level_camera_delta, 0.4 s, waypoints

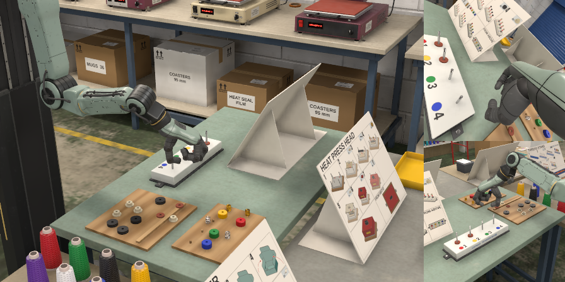R -95 900 1704, 1 100 1, 100 -1 9, 17, tips 22 31 129, 23 82 131, 8 53 90, -14 49 80. Base. Camera 988, -1 43 90, 100 2 0

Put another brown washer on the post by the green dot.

R482543374499500500499t500499500i500500500m500500500r500500500 B500500500
